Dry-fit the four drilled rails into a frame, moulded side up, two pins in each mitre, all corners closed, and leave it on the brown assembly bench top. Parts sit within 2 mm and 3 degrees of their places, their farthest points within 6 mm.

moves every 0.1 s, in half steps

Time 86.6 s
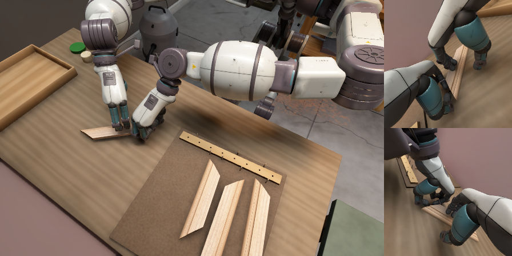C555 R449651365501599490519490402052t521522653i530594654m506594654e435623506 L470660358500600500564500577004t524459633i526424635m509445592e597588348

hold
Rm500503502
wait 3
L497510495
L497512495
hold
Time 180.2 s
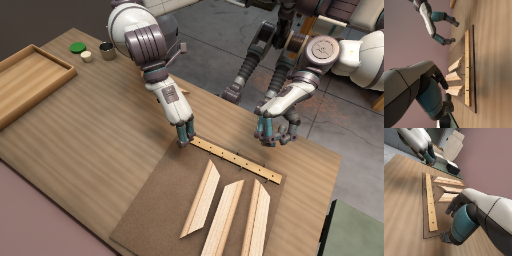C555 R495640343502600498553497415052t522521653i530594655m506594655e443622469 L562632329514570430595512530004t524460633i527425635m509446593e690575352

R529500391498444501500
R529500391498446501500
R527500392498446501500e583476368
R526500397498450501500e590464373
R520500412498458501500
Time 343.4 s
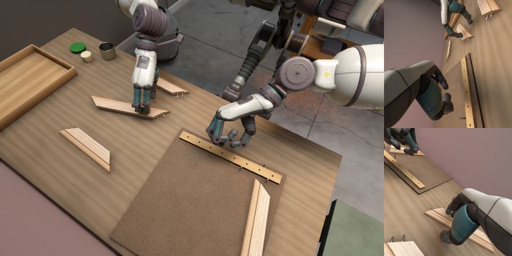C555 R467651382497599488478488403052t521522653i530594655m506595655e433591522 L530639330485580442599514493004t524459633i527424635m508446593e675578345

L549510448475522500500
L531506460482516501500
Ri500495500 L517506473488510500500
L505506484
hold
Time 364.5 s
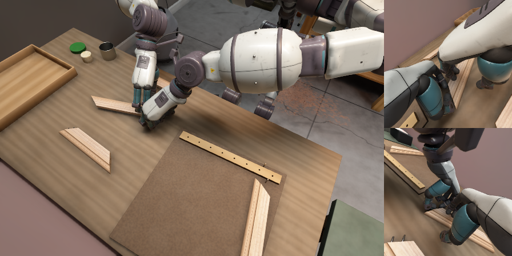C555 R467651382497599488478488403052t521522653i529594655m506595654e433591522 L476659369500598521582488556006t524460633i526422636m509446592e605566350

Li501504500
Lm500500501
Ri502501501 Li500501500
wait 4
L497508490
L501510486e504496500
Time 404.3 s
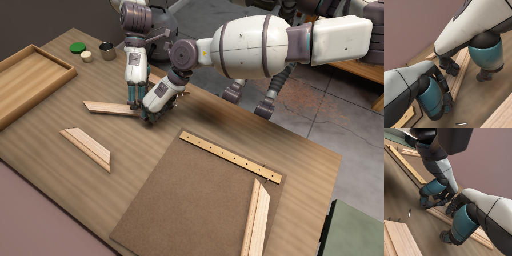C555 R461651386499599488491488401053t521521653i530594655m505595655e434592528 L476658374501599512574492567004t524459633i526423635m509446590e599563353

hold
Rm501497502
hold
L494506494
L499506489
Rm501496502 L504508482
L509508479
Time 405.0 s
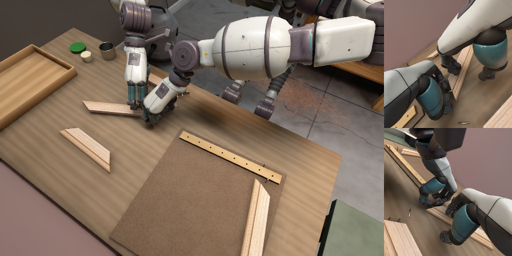C555 R461651386499599488491488401053t521521653i530594655m505595655e434592528 L477658372501599512574492567004t524459633i526424635m509446592e600563353

Ri499502501 L512510480
L514510492
L514514504
L509512509
L505512504
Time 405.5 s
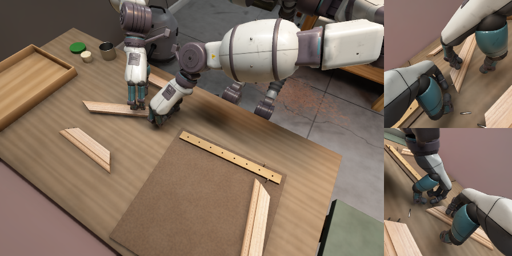C555 R461651386499599488491488401053t521521653i530594655m505595655e434592528 L482660373501599511574492567004t524459633i526424635m509446592e604563351

L501510502
hold
Ri498503500m501496501
hold
Rm502495501
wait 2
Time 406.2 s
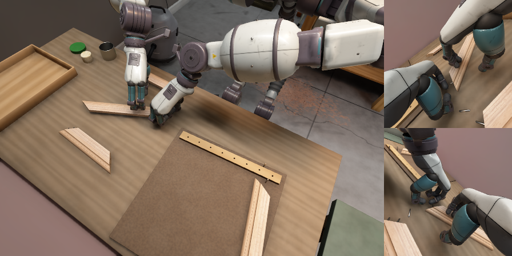C555 R461651386499599488491488401053t521521653i529595654m506595654e434592528 L482660373501599512574492567004t524459633i526424635m509446592e604563351

Rm501495502 L492506498
L489506501
Ri499500501 L489508501
Ri500499501 L489508501
L490508499
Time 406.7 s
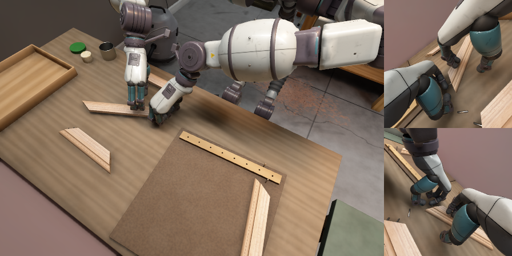C555 R461651385499599488491488401054t521521653i529596655m506595654e434592528 L481660374501599512574491567004t524459633i526424635m509446592e603563351

Rm500495502 L490508499
Ri500499501 Li500501501
Ri500498501 L493506499
Ri501498501
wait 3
Ri501498500
Rm499496502 Li500500499
Ri501497500
hold
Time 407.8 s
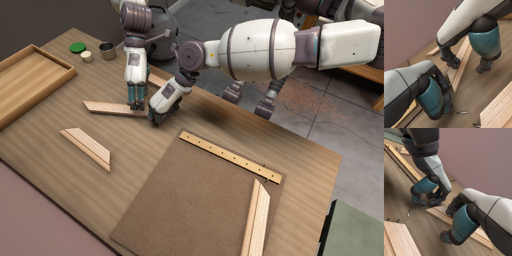C555 R461651385498599488491488401053t521521653i529595655m506594654e434592528 L481660374501599512574492567003t524459633i526424635m509446592e603563351

Ri502497500 L493508499
Li500501500
L492510502
Rm499497502
Ri502496500 L493510504
L491510505
hold
Ri503496501
Rm498498503 L491510505
hold
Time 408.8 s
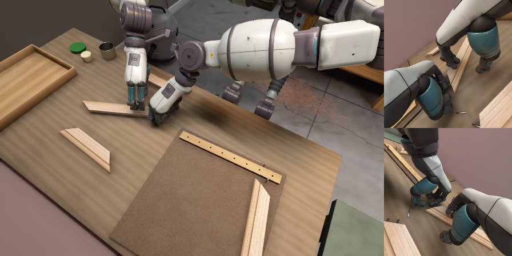C555 R461651385499599488491488401052t521521653i531594655m506594654e434592528 L481660375500599512573492567003t524459633i527425635m509446592e603564351

Li500501501
Rm499499502
hold
Ri500497500
Rm500499502
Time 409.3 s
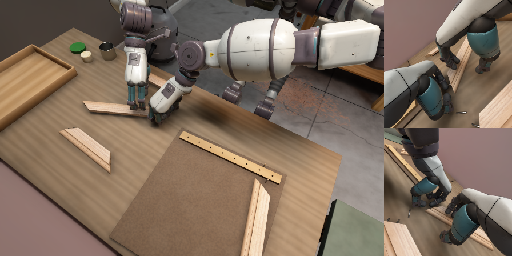C555 R461651385499599488491488401052t521521653i531594655m505594654e434592528 L481660375500599512574492567003t524459633i526425636m509446592e603564351

hold
Rm500499502
Ri499496500m500499502
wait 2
L490510503
Ri499496500m501500502 Li500500499
L490510503
Ri498496500
L489508504e496492505
Li500500501
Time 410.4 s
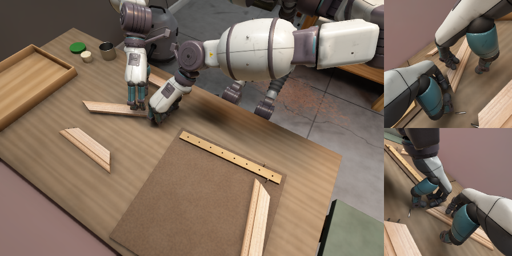C555 R461651385499599488491488401053t521521653i531594655m505594654e434592528 L481660375500599512574492567003t524459633i527425635m509446592e602563352

hold
Rm502500503 L489508504
hold
Ri497495500
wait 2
Rm502501502
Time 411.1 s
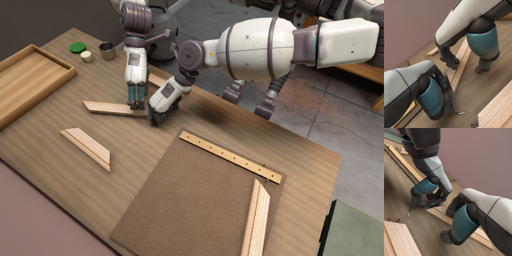C555 R461651385499599488491488401052t521521653i529593654m506594654e434592528 L481660375500599512573492567003t524459633i527425635m509446592e602563352

hold
Ri500497500
hold
Ri501498500m500502503
Rm500503503
Ri501499501
Rm499503503 L496508497
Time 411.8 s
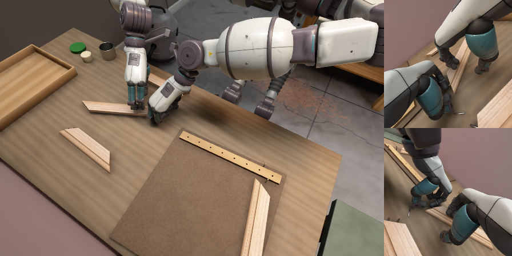C555 R461651386499599488491488401051t521521653i529593654m507593654e434592528 L480660375501599512574492567003t524459633i527425635m509446592e602563352

Ri502499501 L500504491
Ri502499501m499503503 L502490487
Ri502499501 L506476490500504500500
Rm498503503 L515480515494520501500e525476500
Rm498504503 L523496538489534501500
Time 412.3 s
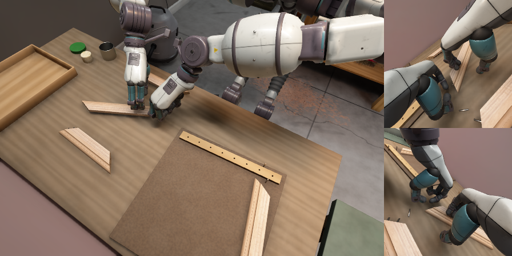C555 R461651386499599488491488401052t521521653i529593654m507594654e434592529 L483655376501600510578493563003t524459633i527425636m509446592e606560351

Ri503500501 L524506548487538501500
Rm497504503 L520510541489532501500
L513508527494524501500e513490499
L507508517497516499500e507492501
L501506506499508498500
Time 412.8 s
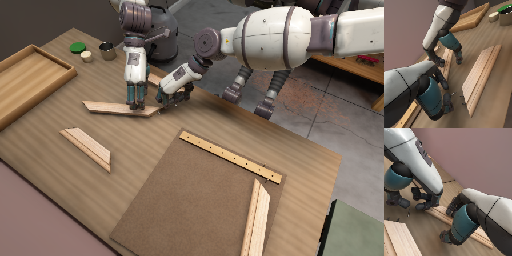C555 R461651386499599488491488401053t521521653i530594654m505595654e434592529 L489656386500600500591500541003t524459633i527425636m509446592e610558351

Ri502500501m499503503
L494508494
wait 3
Rm500502503
hold
hold
Ri502501502 L496516493501498502500
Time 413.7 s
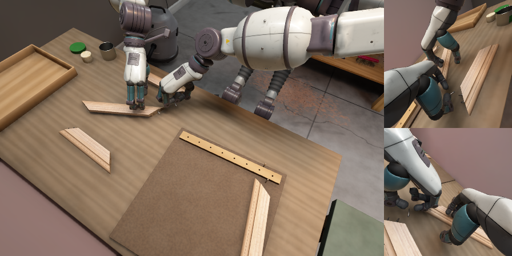C555 R461651386499599488490488401053t521521653i530594654m505595654e434592529 L489656386501600500592499540003t524459633i527425636m509446592e610558351

L497524490501496502500
Ri501501501m500502503 L498524488
L495516491502498499500
L494512494
L494508494500498500500
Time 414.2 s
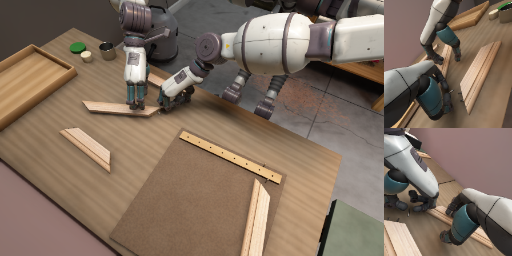C555 R461651386499599488490488401052t521521653i530593655m506595655e434592529 L489659386500600500591500542003t524459633i527425636m509446592e610561350

Ri501502501
hold
hold
L495508496
L495510496
Ri501502500
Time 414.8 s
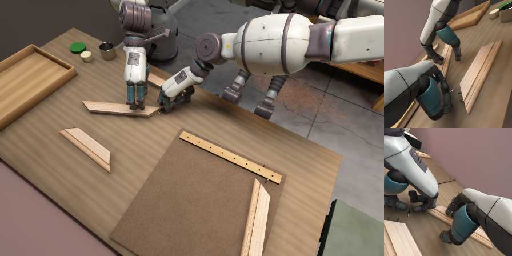C555 R461651386499599488490488401053t521521653i530594655m505595655e434592529 L490659385499600500590501543003t524459633i527425636m509446592e610561350

hold
Rm501501502
Ri500502501
hold
Ri500503501
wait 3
Rm501501503
hold
Ri499503501 L496506493
Rm501500503
hold
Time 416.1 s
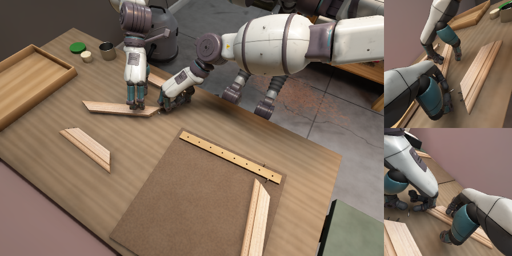C555 R461651386499599488491488401053t521521653i530594654m505595654e434592529 L490660385500600500590500543003t524459633i527425636m509446592e610561350

hold
Ri499503502 L495508496
hold
Rm501500503
L494508494
hold
hold
Ri499504500
Rm502500502
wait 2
L495508496
hold
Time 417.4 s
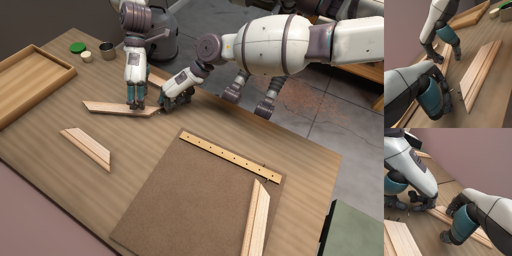C555 R461651386499599488491488401053t521521653i530594654m505595654e434592529 L490660385500600500590500543003t524459633i527425636m509446592e610561350

Rm502499503 L494508494
Ri499504501 L494508494
hold
Rm502499502
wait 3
L494510494
hold
Rm503498502 Li500499500
Ri499505501
hold
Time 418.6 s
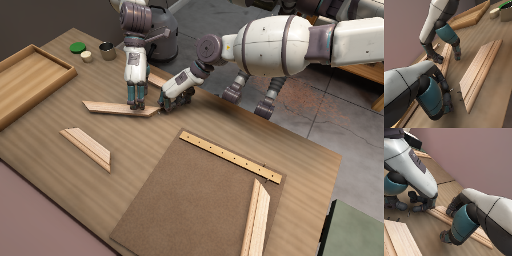C555 R461651386499599488491488401053t521521653i530594654m507595654e434592529 L490660385499600500590501543003t524459633i527425635m509446592e610562349

Li499499500
Rm501498502
hold
Rm500498502 Li499498501
Lt501498500i500500501
Lt500495500i500504501
Ri500505501
Rm500498502 Lt500496500i501505500
Lt500497500i500505500
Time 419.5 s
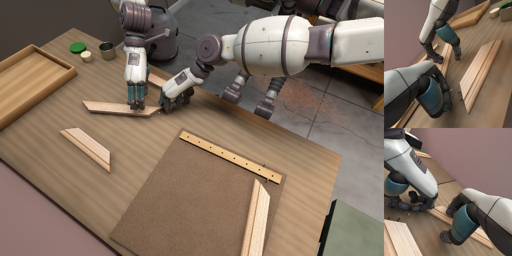C555 R461651386499599488491488401053t521521653i529594654m507595654e434592529 L490660385499600500590501543000t524454633i527430635m509446592e610562349

Lt500497500i500505500
Ri501505501m499498502 Lt500497500i500504501
Lt500496500
L494510497t500499499i500501499
Lt501497498i501503498m500500496
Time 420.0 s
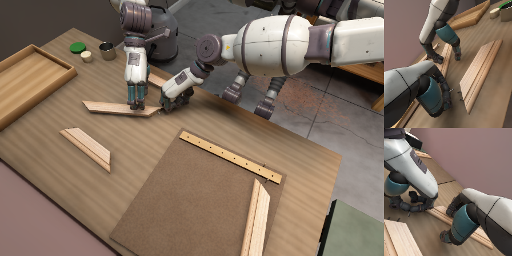C555 R461651386499599488491488401053t521521653i529594654m506595654e434592529 L490660385499600500590501543000t524452634i528433635m509446592e610562349

hold
Lt501496498m500500496
Ri502505502m499498503 Lm500500496
L494506494t500495498i500504499m500500496
L494500494t501492496i501507497m500500496
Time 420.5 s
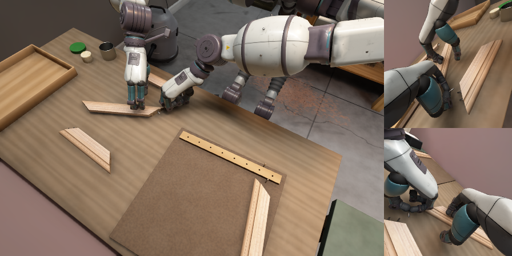C555 R461651386499599488491488401052t521521653i529594655m506594655e434592529 L490660385499600500590501543000t524452634i528434635m509445586e610562349

Ri503506501 L495494496t501490495i501509496m500500496
Rm499499502 L495490496i502509495m500500496
L494488494i502509495m500500496
L494488494m500499497
Rm499499502 L493488495
